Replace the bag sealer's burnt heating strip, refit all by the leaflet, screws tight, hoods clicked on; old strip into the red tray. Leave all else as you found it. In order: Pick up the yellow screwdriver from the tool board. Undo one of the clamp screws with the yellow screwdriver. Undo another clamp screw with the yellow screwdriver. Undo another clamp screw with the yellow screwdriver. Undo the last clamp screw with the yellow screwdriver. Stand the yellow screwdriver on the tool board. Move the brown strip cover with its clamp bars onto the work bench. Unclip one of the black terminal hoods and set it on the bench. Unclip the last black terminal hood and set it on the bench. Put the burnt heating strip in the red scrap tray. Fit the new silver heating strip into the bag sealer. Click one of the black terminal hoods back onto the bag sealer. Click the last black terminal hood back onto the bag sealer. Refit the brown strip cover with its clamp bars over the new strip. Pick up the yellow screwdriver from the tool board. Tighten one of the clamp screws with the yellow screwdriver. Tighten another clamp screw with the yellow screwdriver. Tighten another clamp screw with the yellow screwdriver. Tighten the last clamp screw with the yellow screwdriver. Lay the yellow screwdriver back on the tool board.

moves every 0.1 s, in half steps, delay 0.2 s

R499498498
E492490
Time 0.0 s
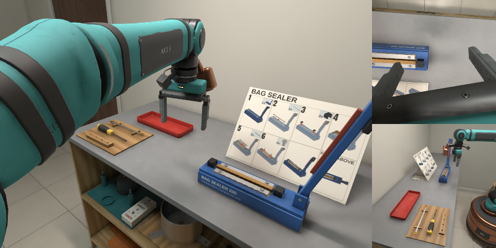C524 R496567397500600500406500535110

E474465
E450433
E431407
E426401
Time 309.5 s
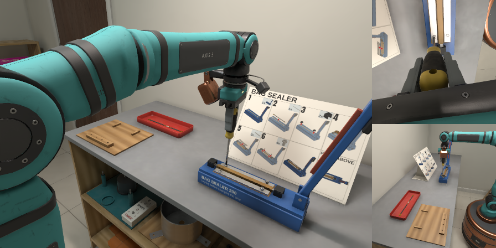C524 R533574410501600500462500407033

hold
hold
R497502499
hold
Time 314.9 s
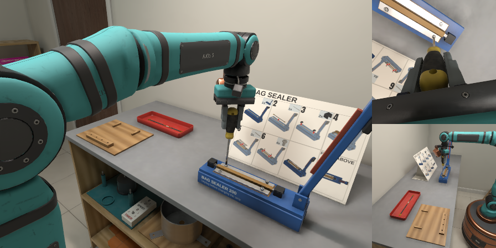C524 R533574410500600500402500480033

R498498499500358500500
R498500499500382500500
R499504498498424501500
R497506499498488501500
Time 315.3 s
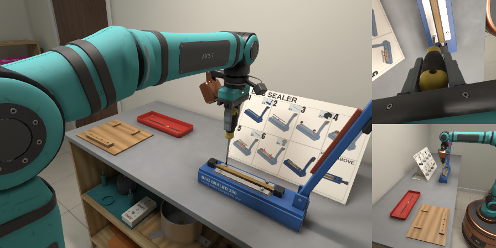C524 R533574410500600500453500412033

R497506499500556500500
R497502499500608500500
R497502499500636500500
R497502500500646500500
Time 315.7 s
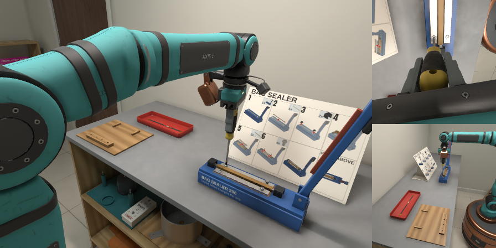C524 R533575410500600499443500418033

R497502500500650500500
R498502499500650500500
R498502499500650500500
R498502500500650500500
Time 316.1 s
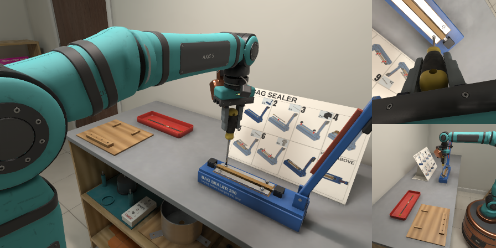C524 R533575410500600499401500486033

R498502498500652500500
R498502499502646499500
R497502499502608499500
hold
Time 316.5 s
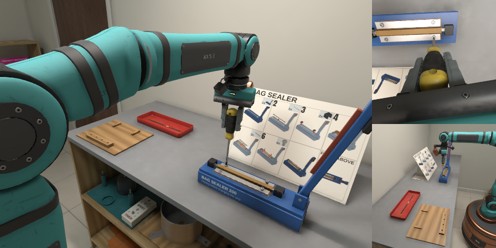C524 R533575410499600499421500562033

R497502500500528500500
hold
hold
R498502499
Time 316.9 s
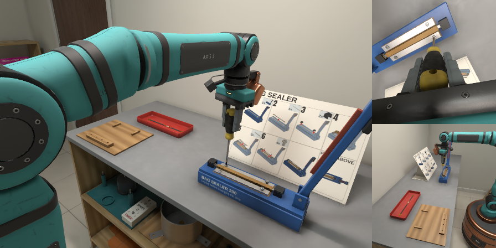C524 R533575410500600499439500579033

R498502499502504501500
R498502499502502501500
R498502499502498501500
R498502499500496500500
R498500499500494500500
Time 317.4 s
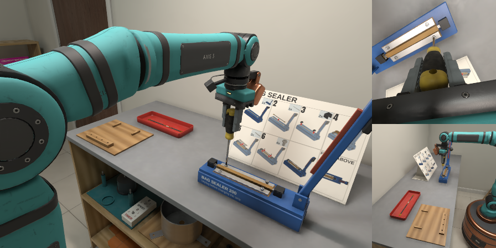C524 R533575410499600499439500579033

R498494499
R498486499
R498474499
R500470497500496500500
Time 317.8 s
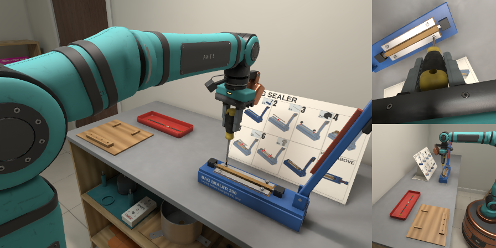C524 R533575410499600499437500578033

R501476496500488500500
R508484491500470500500
R517490483501444498500
R527492476503416500500
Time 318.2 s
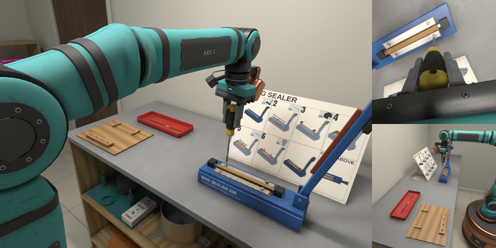C524 R533571409499600499434500575033

R537492469503392500500
R540492466500378500500
R544492462500370500500
R543492462499366498500
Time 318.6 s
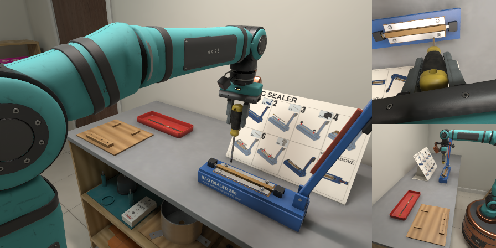C524 R538570406499600500407499537033

R544494461500364498500
R545494461500364498500
R546494463500364500500
R545492464500364500500
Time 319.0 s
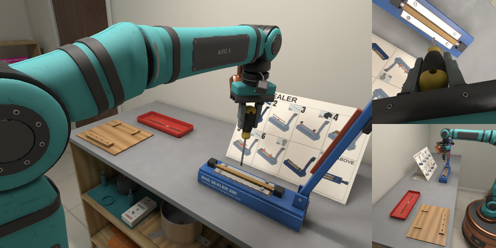C524 R545570400500600500407500464033

R543492463498364499500
R543492464499364499500
R541492464499368498500
R540494469499376498500
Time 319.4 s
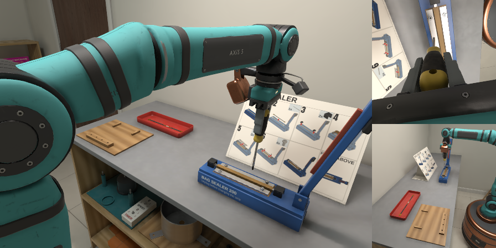C524 R553569394500600500457500410033

R532494473500396498500
R522494478498424498500
R512496486498452500500
hold
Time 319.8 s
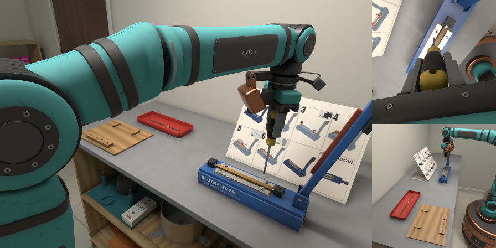C524 R559568389500600500522500402033

R501498496500490500500
hold
R498496499
hold
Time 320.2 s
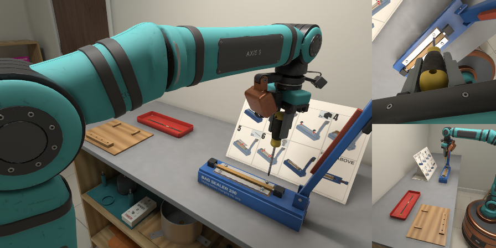C524 R561568388500600500537500407033

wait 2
R496502499
R496508499
R496516499
R498522499
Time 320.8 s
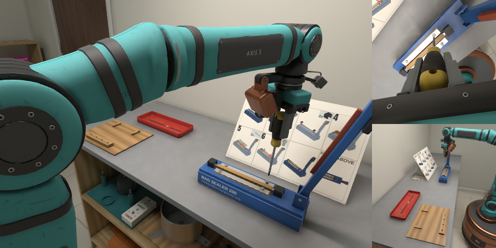C524 R561569388500600500537500407033

R498524499
R498522499
R496516499
R496510499
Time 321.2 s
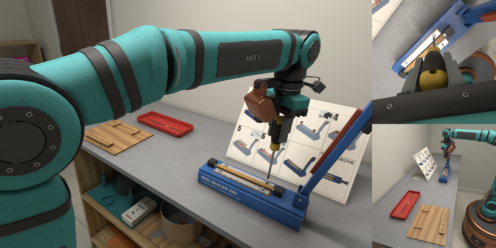C524 R561572388500600500537500407033

hold
R498502499500508500500
R498502499500546500500
R498502499500590500500
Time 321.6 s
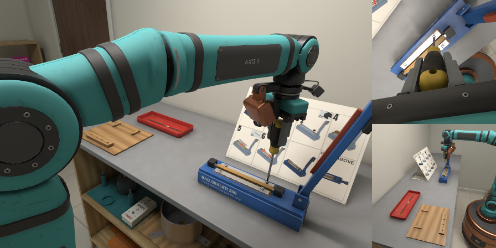C524 R561574388501600500537500407033

R498502499500626500500
R498502500500642500500
R498502498500648500500
R498502498502648500500
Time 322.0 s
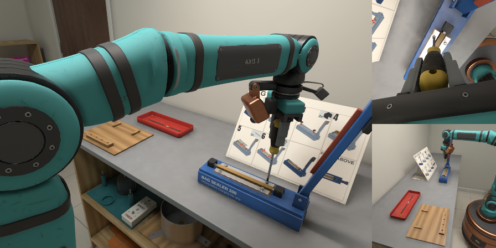C524 R561574388501600500500500400033

R497502499502650499500
R497502500502650499500
R497502500500650500500
R497502501500650500500
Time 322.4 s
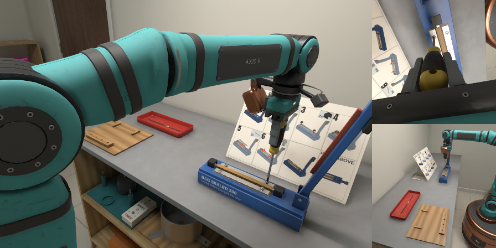C524 R561574388500600499427500432033

R498502499500650500500
R498502500500650498500
R498502498502648498500
R497502499502648499500
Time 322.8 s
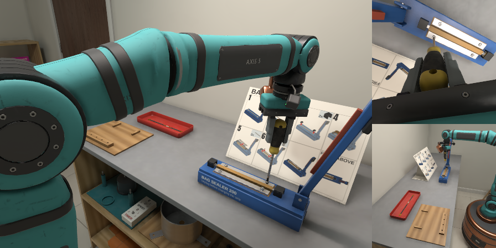C524 R561574388499600499402499519033

R497502499502648499500
R497502500500650500500
R497502500500650500500
R498502499500650500500
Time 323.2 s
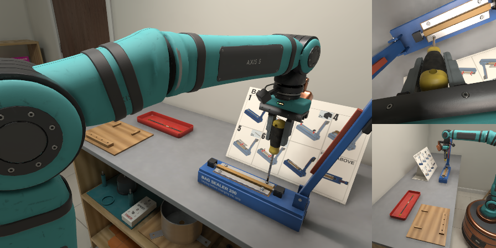C524 R561574388499600500448499585033

R498502500500650500500
R498502500500650500500
R498502500500650500500
R498502501500650500500
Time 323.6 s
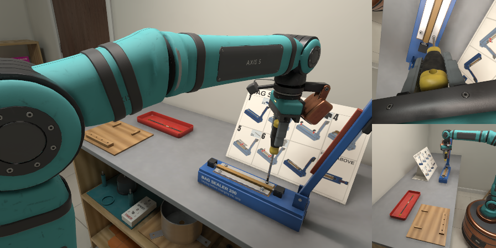C524 R561574388499600501528500596033

R499502498500648500500
R499502499500648500500
R498502499500650500500
R498502499500650500500
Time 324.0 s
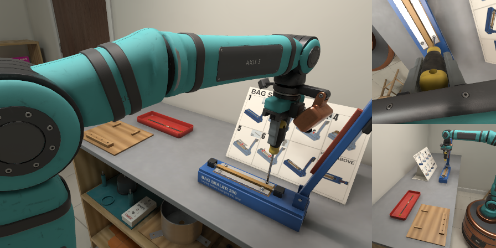C524 R561574388500600501590500544033

R498502500500650500500
R498502498500642500500
R498496499500604500500
R497490499500552500500
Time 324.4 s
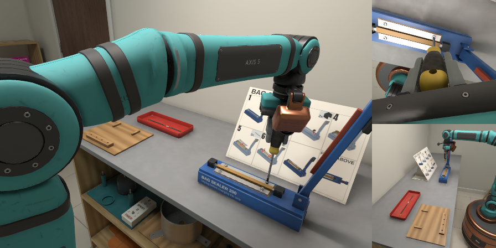C524 R561574388500600500593500463033

R497488500500478500500
R497488500500418500500
R499494498500378500500
R499500498500364500500
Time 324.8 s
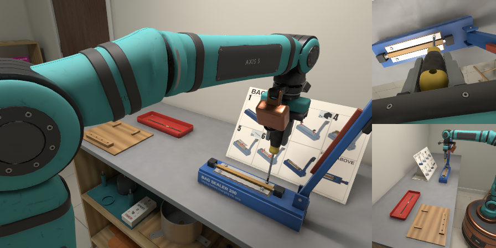C524 R561573388500600500582500443033

R497500499500360500500
R496500499500358498500
R496498500500356498500
R496498499500356498500
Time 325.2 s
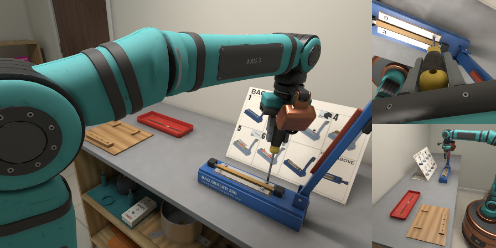C524 R561574388499600500599501514033

R498496499500356500500
R498496499500356500500
R497496500500356500500
R497496499502356499500
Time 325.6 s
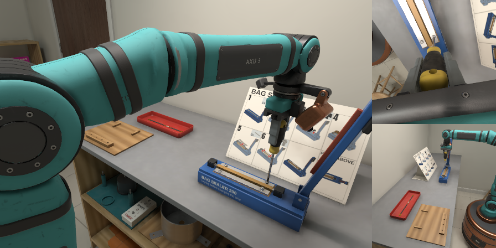C524 R561574388500600500558500581033

R496498499502356499500
R496496498502358500500
R496498498500358500500
R498496499500356500500
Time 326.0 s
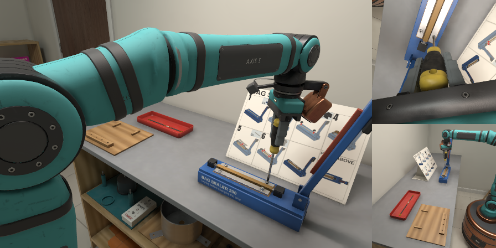C524 R561574388500600500481500598033

R498496499500356500500
R498496499500356500500
R496498498500356500500
R496498497500356500500
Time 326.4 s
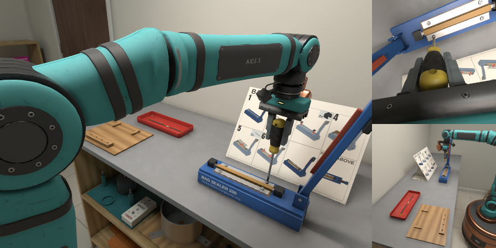C524 R561574388500600500416500555033

R497496497500356500500
R498496498500356500500
R498496498500356500500
R498498499500360500500
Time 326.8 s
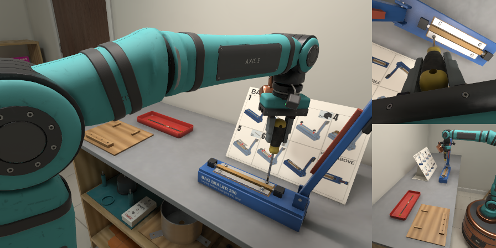C524 R561574388500600499403500478033

R498500499500392500500
R499506499500436500500
R497506500
R497504499500492500500
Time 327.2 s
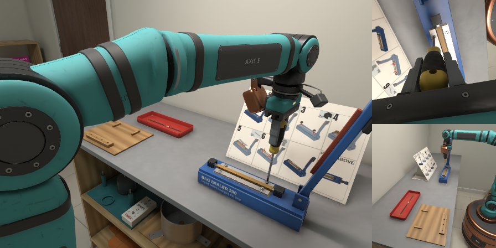C524 R561574388500600500441500419033

hold
hold
hold
R497502499500546500500
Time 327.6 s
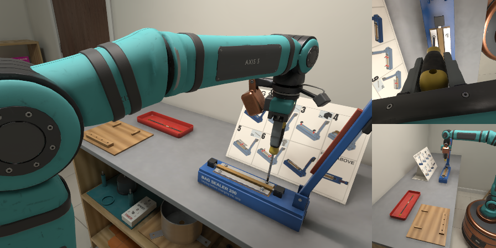C524 R561574388500600499447500415033

R497502499500590500500
R497502499500628500500
R497502500500640500500
R497502500500646500500
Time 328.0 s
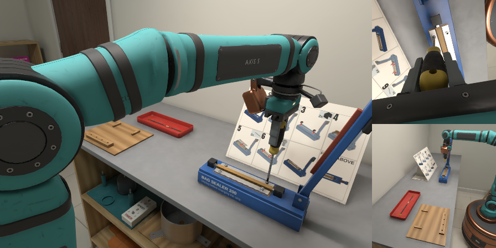C524 R561574388500600499420499440033

R498502499500646500500
R498502500500646500500
R498502500500646500500
R496502499500646498500
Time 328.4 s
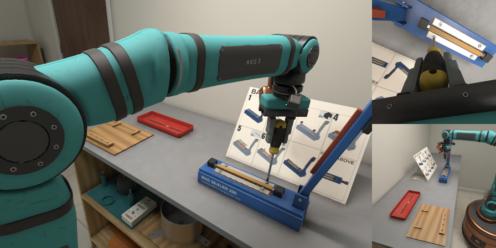C524 R561574388499600499400499506033

R497502499499646498500
R497502499501646497500
R497502500500646500500
R498502499500648500500
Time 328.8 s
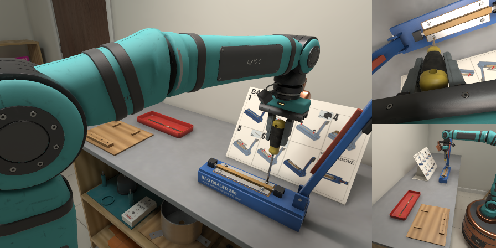C524 R561574388499600500443500582033

R498502499500648500500
R498502500500646500500
R498502500500646500500
R498502500500646500500
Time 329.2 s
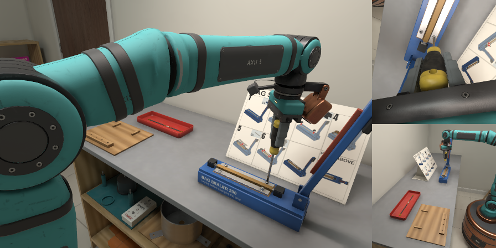C524 R561574388499600500520500598033

R497502499499646498500
R497502499499646498500
R497502500500646500500
R498502499500646500500
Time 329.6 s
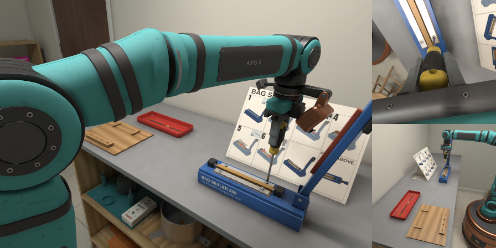C524 R561574388500600501585500553033

R498502499500646500500
R498502498500646500500
R498502498500644500500
R498496499500610500500
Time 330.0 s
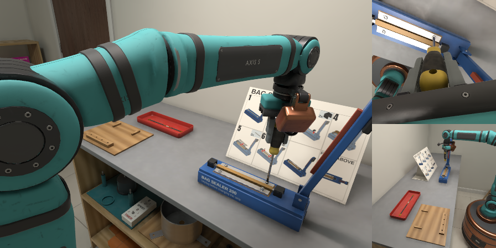C524 R561574388500600500597500476033

R497490499
R497488499500492500500
R497488500500430500500
R496492498502386499500
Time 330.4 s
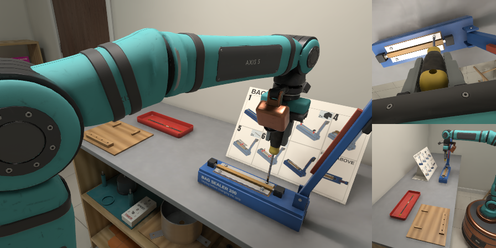C524 R561574388500600500578500437033

R497498499500366500500
R497500499500358500500
R498500498500356498500
R498498500500356498500
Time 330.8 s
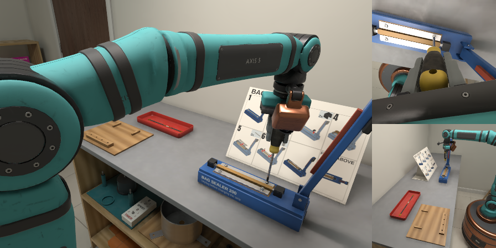C524 R561574388500600500600500500033

R496498499500356498500
R496496498500356500500
R498498499500356500500
R499496499500356500500
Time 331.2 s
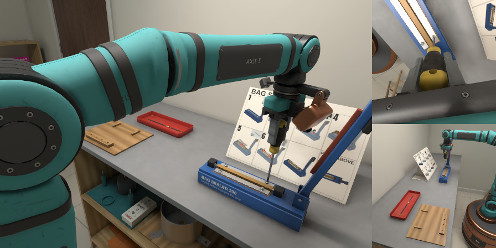C524 R561574388500600500569500572033

R497496499502356499500
R496496500502356499500
R496496499502358500500
R496498498500358500500
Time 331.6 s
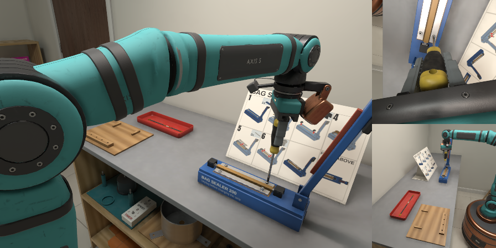C524 R561574388499600500495500600033

R499498498500356500500
R496498498500356500500
R498496499500356500500
R496496498500356500500
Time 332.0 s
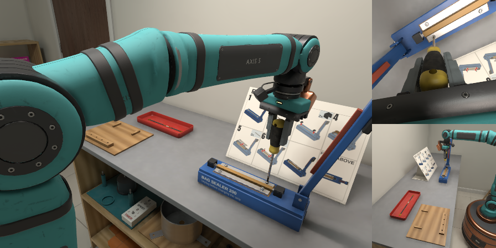C524 R561574388500600500425500566033

R497496499500356500500
R497496499500356500500
R498496498500356500500
R498496498500356500500
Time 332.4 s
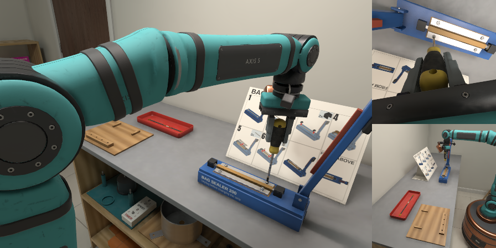C524 R561574388500600499400500502033

R497498497500356500500
R498500499500384500500
R498504499500428500500
R497506500500496500500
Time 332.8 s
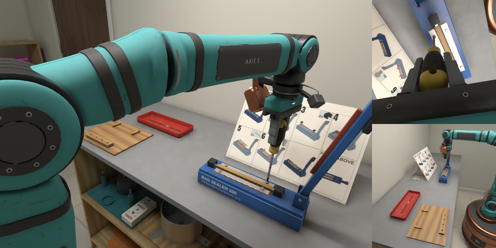C524 R561574388500600500435500424033

R497504499500562500500
R497502499500608500500
R497502500500634500500
R497502500500642500500
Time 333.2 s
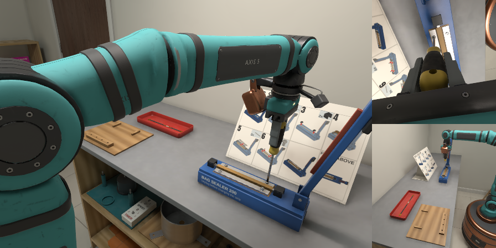C524 R561574388500600499430500428033

R498502499500646500500
R498502499500646500500
R498502500500646500500
R498502500500646498500
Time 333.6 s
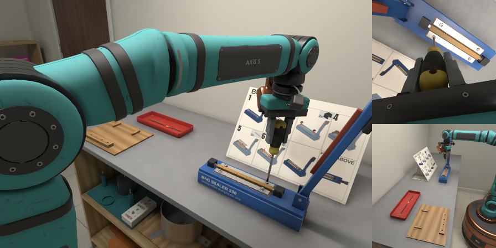C524 R561574388499600499400499508033

R496502499499646498500
R497502499501646497500
R497502500502646499500
R498502499500646500500
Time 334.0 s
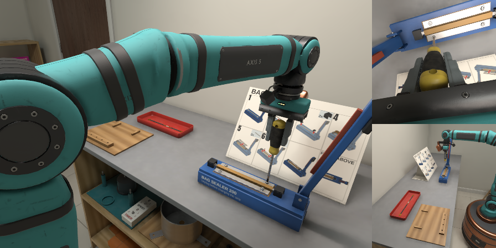C524 R561574388499600499429500571033

R498502499500646500500
R498502499500646500500
R498502500500646500500
R498502500500646500500
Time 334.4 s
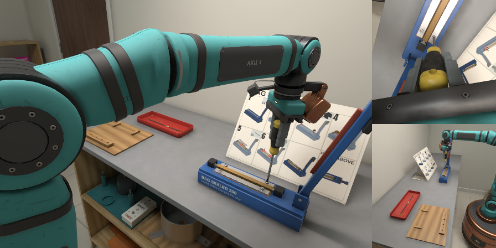C524 R561575388499600500512500599033

R498502501500646500500
R497502499500646500500
R497502500500646500500
R498502499500646500500
